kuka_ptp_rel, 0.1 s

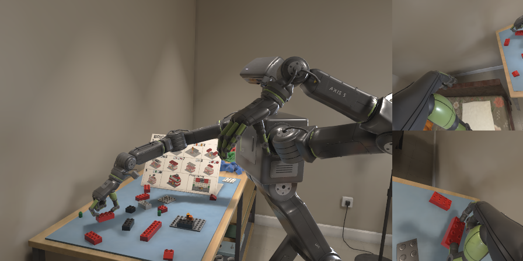R joints 71 22 -81 62 65 -47 14, 647 -84 861, -1 -1 -100, 87 49 -1, 30, tips 16 16 108, 16 78 108, 6 45 64, -10 42 58, -22 41 52. L joints 60 119 -20 123 115 -80 20, 279 401 1228, 0 0 -100, -100 0 0, 96, tips 15 12 123, 21 -106 124, 4 -106 125, -13 -107 122, -28 -104 102. Torso joints 440. Base. Camera 562 1096 1410, -22 -96 -18, -98 22 3

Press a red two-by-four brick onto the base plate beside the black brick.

R: PTP_REL {A1 0.03, A2 0.28, A3 -0.05, A4 0.63, A5 -0.28, A6 -0.09, A7 0.46}
R: GRIP(14.9)
L: PTP_REL {A1 0.49, A2 0.25, A3 -0.22, A4 0.14, A5 0.23, A6 -0.07, A7 -0.12}
SET_base({forward -13.9, left 11.8, turn_left -1.74})
